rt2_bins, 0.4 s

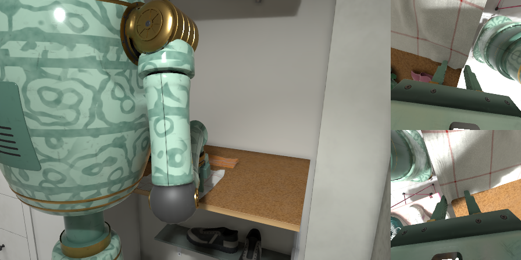R 287 -175 21, 24 3 -97, 97 8 24, 40. L 261 60 21, 24 2 -97, -97 -8 -24, 40. Base. Camera -430 -580 440, 84 48 -25, 50 -86 1

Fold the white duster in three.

0 128 128 136 127 130 128 163 129 128 136 127 130 128 162 128 128 128
